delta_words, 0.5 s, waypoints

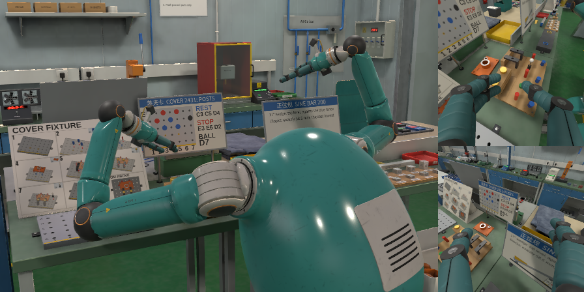R 253 144 1683, -76 42 50, 51 -11 86, 126, tips 0 -75 146, 12 74 147, -12 74 147. L -160 333 1415, 55 55 63, 75 2 -66, 34, tips 0 27 146, 12 -25 147, -12 -25 147. Base. Camera 547, 0 23 97, 100 1 0

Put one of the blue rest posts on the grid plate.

R down 1 near 1 L near 1 close 1t500499500i500500500m500500500 B509468507
